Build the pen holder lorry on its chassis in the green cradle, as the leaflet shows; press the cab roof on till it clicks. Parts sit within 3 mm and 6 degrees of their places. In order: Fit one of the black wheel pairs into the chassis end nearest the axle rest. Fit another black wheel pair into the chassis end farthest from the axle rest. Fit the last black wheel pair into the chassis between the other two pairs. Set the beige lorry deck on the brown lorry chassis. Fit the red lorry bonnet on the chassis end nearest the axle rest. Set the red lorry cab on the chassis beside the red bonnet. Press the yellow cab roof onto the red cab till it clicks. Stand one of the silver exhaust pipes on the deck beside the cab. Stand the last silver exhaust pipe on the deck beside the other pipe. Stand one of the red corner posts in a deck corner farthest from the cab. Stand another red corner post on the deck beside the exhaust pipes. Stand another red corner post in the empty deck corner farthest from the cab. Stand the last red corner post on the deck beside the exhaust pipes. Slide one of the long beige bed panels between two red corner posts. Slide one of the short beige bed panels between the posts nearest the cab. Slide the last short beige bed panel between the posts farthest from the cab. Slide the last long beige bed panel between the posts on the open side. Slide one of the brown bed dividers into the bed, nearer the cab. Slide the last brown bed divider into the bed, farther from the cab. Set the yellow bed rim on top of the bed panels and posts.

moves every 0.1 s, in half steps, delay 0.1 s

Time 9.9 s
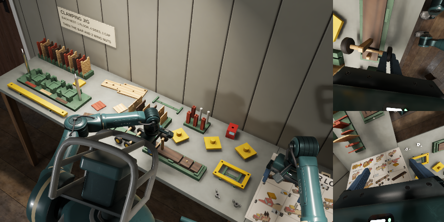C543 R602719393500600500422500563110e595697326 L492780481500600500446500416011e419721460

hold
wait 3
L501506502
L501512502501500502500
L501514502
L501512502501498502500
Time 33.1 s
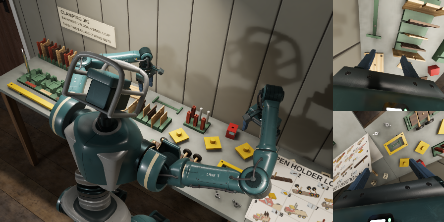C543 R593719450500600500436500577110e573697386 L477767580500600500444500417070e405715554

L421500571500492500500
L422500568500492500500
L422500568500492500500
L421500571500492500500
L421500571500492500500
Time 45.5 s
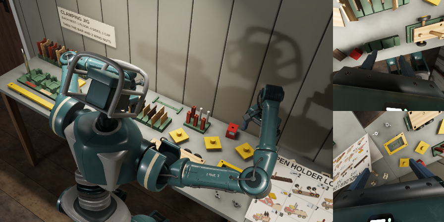C543 R593719450500600500436500577110e573697386 L460757519500599488558490419061e387710551

L419500548496464505500
L417500545497464507500
L413500538497462507500
L411502530497462507500
L411510519497464507500
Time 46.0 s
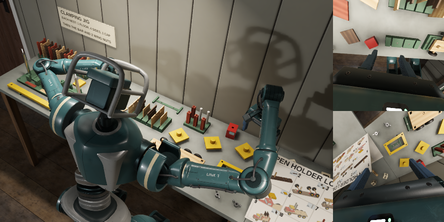C543 R593719450500600500436500577110e573697386 L437757531500599484583491445061e361715538

L419522509497464507500
L450552502496462509500
L484580500496462509500
L498594501496464509500
L500592500497466507500
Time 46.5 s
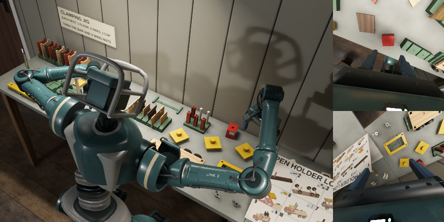C543 R593719450500600500436500577110e573697386 L424770533499598481597496478061e350720528

L500578500499472505500
L500556500499482503500
L502530499501492502500
L500510500500496500500
hold
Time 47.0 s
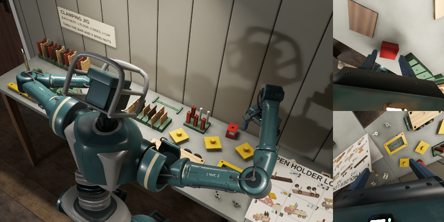C543 R593719450500600500436500577110e573697386 L423786533499598479600500496061e351721529

L500498500500500500500
hold
hold
hold
L501512497
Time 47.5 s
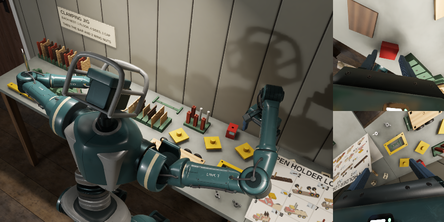C543 R593719450500600500436500577110e573697386 L423786533499598479600500496061e351721529

L500526493
L499532494
L499530498
L500518500
hold
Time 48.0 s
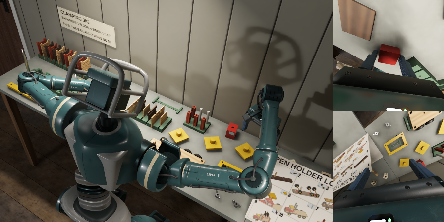C543 R593719450500600500436500577110e573697386 L423792532499598479600500496061e351723529

L500500500
L500500500500500500480
hold
hold
hold
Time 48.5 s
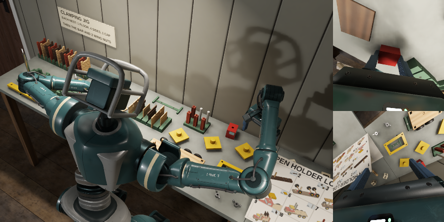C543 R593719450500600500436500577110e573697386 L423792532499598479600500496050e351723529

L500496500500502500500
L500480500500510500500
L500460500500520500500
L503446501500530500500
L504442500500534500500
